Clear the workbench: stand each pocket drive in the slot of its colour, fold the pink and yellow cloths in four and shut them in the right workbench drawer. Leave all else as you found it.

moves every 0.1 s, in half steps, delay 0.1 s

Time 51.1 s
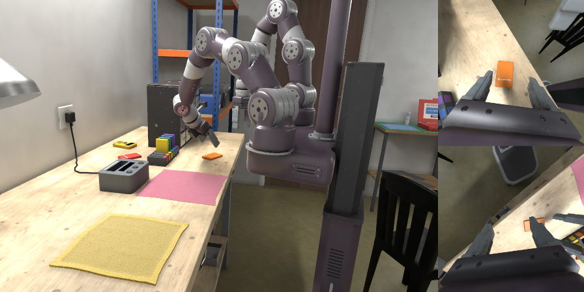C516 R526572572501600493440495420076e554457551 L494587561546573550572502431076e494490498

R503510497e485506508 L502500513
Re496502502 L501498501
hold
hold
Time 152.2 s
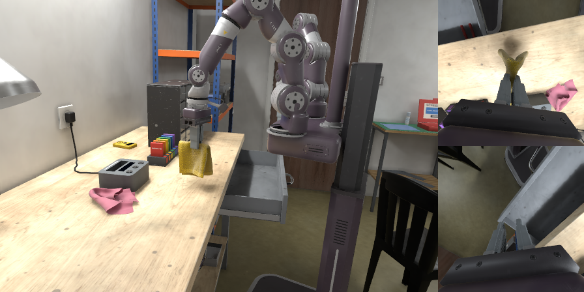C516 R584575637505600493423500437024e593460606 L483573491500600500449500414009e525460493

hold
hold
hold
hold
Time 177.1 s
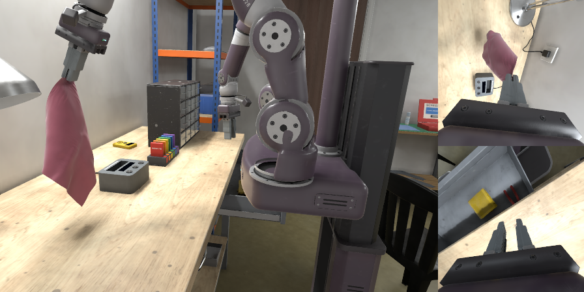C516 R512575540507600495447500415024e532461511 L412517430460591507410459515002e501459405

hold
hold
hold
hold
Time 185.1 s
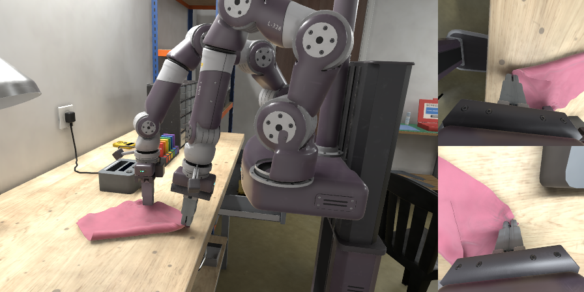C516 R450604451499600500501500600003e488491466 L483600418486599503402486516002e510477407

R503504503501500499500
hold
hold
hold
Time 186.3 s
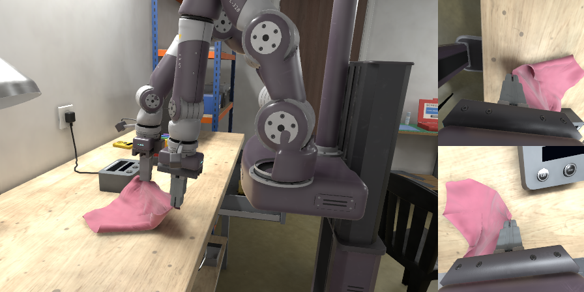C516 R448585453491600501517501599002e496478470 L476586416491600501403491523002e497462410

R486440512499524504500 L467438494500510500500
R484426518497534506500 L452424493502514504500
R475404524496548510500 L426404489499518510500
R471398525496558513500 L410396488496522513500e547488476
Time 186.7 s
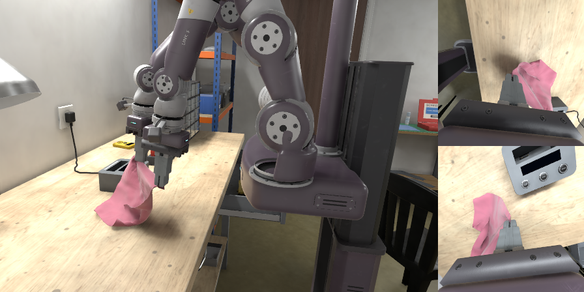C516 R444570456488599501539504592002e501472473 L465571415489599503406488532002e506455404

R471402525496560516500 L406400489495522514500
R473412524495558517500 L406410492496522516500
R475420521494556519500 L405418494496522519500
R478434515492552517500 L412432495494520519500
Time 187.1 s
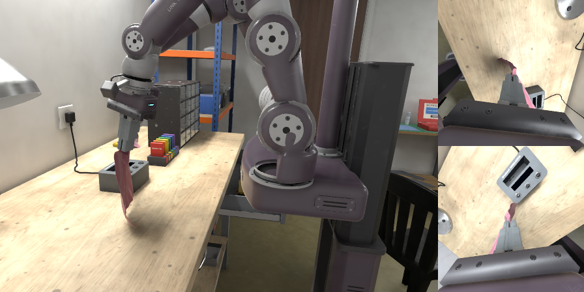C516 R438550460478597502572515568002e509465477 L445551414479598505415479547002e513454400

R482446513492548517500 L423444497495516517500
R485462513493540513500 L436460498495512514500
R489474512496532510500 L448472498495510512500
R493486510499522507500 L463482496496506510500
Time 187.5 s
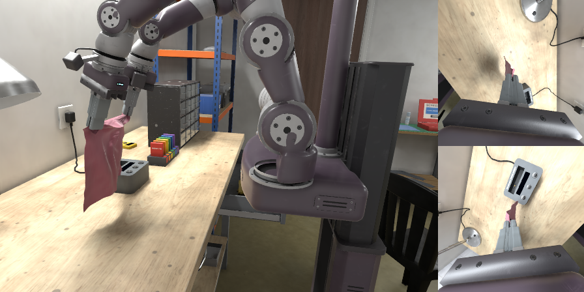C516 R434540462468595503587528540002e514462479 L429541415470595507424472558002e509454400

R499496507499512504500 L477492495496502507500
R503500508501506501500 L490496493
hold
hold
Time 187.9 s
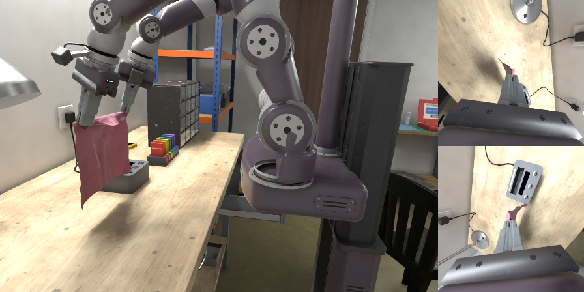C516 R433538462465594504589532532002e515461479 L425540415467594507426470561002e506455400

hold
hold
hold
hold
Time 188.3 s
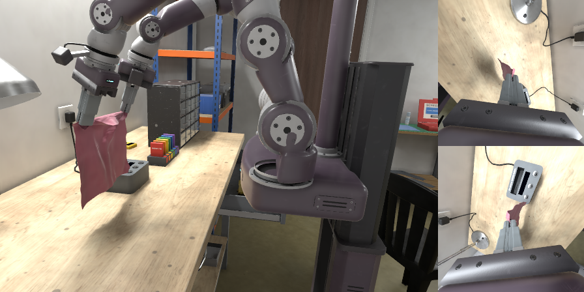C516 R433538462465594504589532532002e515461479 L425540415467594507426470560002e506455400

hold
hold
hold
hold
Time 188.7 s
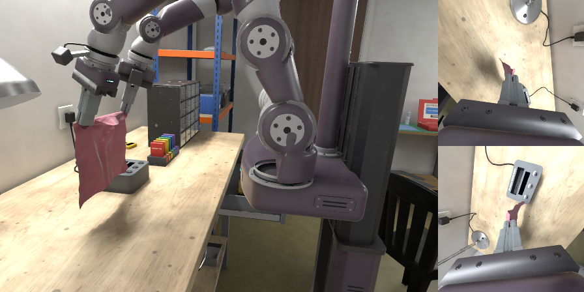C516 R433538462465594504589532532002e515461479 L425540415467594507426470560002e506455400

hold
hold
hold
hold
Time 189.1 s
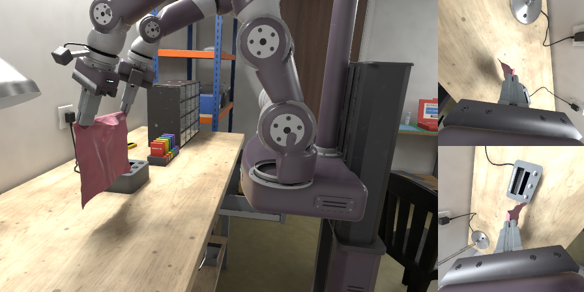C516 R433538462465594504589532532002e515461479 L425540415467594507426470560002e506455400

hold
hold
hold
hold
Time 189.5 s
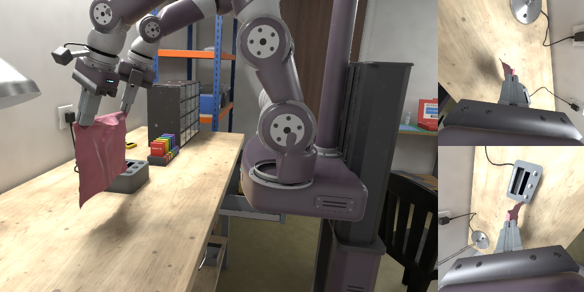C516 R433538462465594504589532532002e515461479 L425540415467594507426470560002e506455400

hold
hold
hold
hold
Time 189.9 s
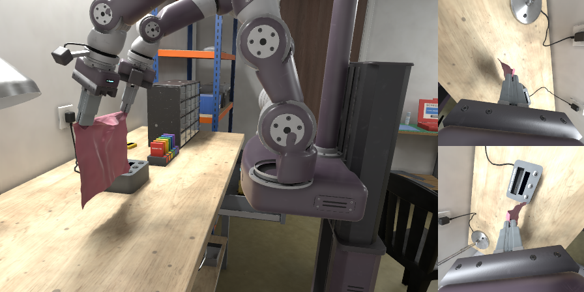C516 R433538462465594504589532532002e515461479 L425540415467594507426470560002e506455400

hold
hold
hold
hold
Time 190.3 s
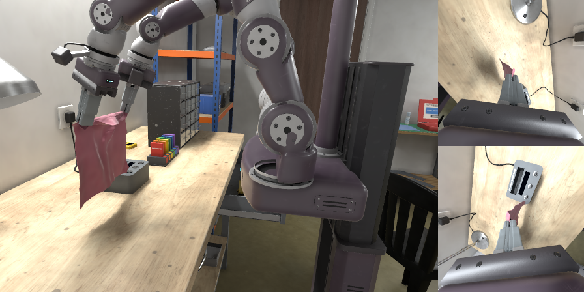C516 R433538462465594504589532532002e515461479 L425540415467594507426470560002e506455400

hold
hold
hold
hold
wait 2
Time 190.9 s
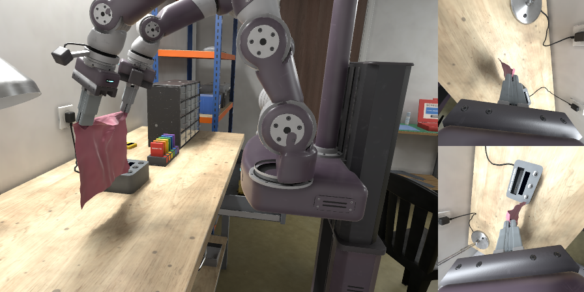C516 R433538462465594504589532532002e515461479 L425540415467594507426470560002e506455400

hold
R512534511506502497500 L504528487494498503500
R519566512507500495500 L508558480493496505500
R530582506508498497500 L519576474493498505500
R541588497508496497500 L533582470493502502500
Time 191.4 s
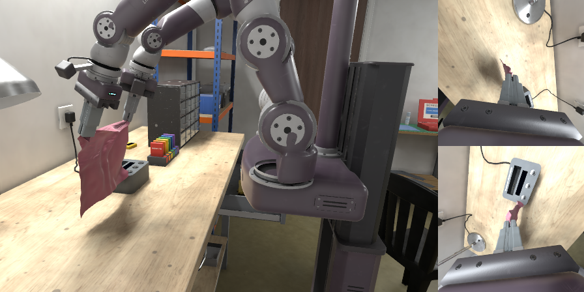C516 R435547462466594505589530533002e514463479 L426548413466594506427469561002e505456401

R559588489505494494500 L551586471493506499500
R573590489505492491500 L564588469491506495500
R583592493505490486500 L575588469491508489500
R590592497504488481500 L581588472491510486500
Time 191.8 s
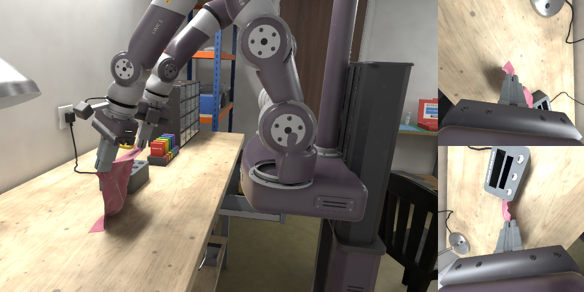C516 R446565458469595505588527539002e513465476 L438567409469595505429474565002e501458400

R593588499503488479500 L583586476490510485500
R595586501505488477500 L584584474491510483500
R596582499505488477500 L585580473492512482500
R596578499503488479500 L582572470492512482500
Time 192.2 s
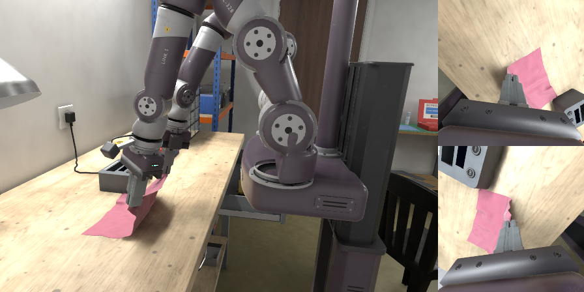C516 R464583455481598503587515547002e511469472 L456585406481598502433485572002e493462401

R592570501503490479500 L577562470494510483500
R588564500502490480500 L570554472492510485500
R579554503502490483500 L561546472492510488500
R570544507504490484500 L559544478494506489500
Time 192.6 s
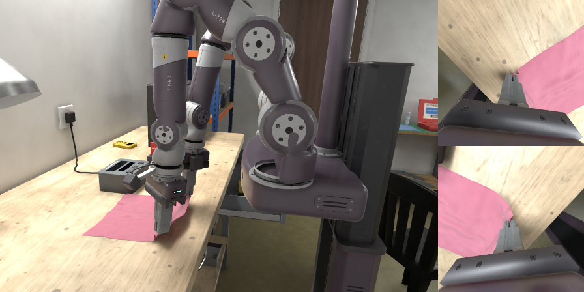C516 R480597452492600500584506554002e508475466 L472599402494600501438495579002e484471401

R557534512505494486500 L546536486494506492500
R546526515507496487500 L531524488
R532520516507496490500 L518516489494502500500
R522514518 L508512491494500500500e620522491
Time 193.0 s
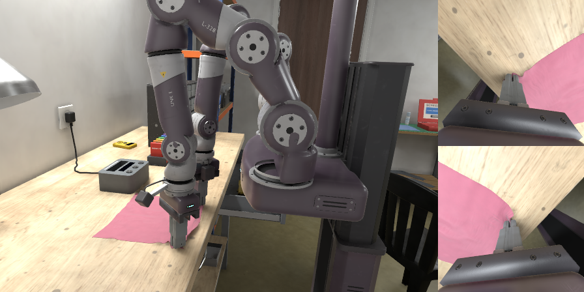C516 R488603451498600499582502557002e505479462 L480605401500600501441499581002e478477400

Le621516493
Le590518497
L505506486
hold
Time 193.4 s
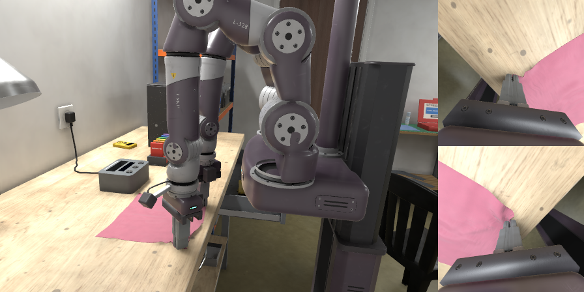C516 R489604451498600499582502558002e504480462 L481605401499600501441499581002e489479400

hold
hold
R512504517507500495533 L495506487494500500528
hold
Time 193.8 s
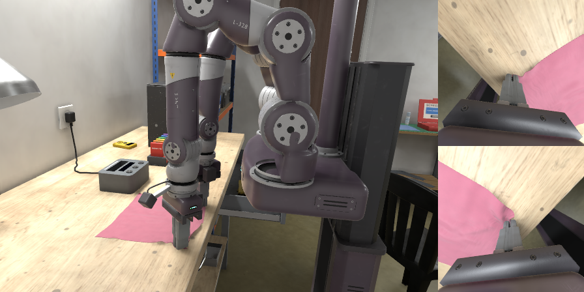C516 R489604451498600499582502557002e504480462 L481605401500600501441499581002e489479400

hold
R500504500
hold
hold
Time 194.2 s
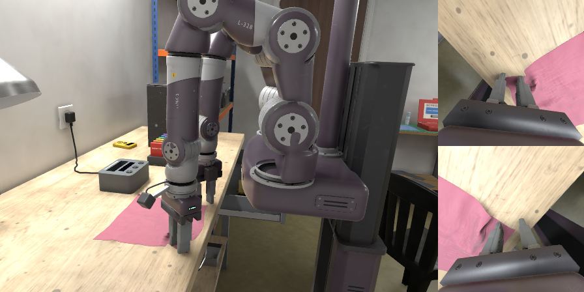C516 R491604453500600501582499557035e504480462 L481605399500600499441501581029e491479399

R500500500 L497502503
R500486500 L499488501
R499468499 L497468503499498501500
R492446500500510500500 L492446503499490501500
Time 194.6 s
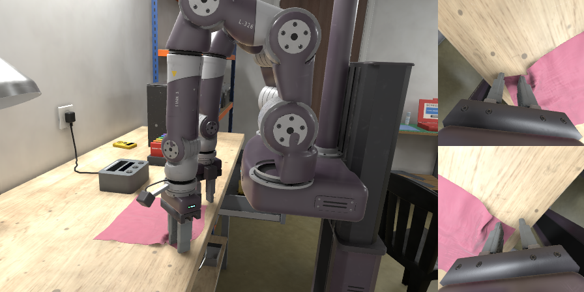C516 R490602453500600502582499557035e505479462 L480604399500600499441501581030e492478399

R482434502500522500500 L482434505500480500500
R461436504500536500500 L462440508500464500500
R442446506501548499500 L444452513501450501500
R431458507503556500500 L434460518501444501500
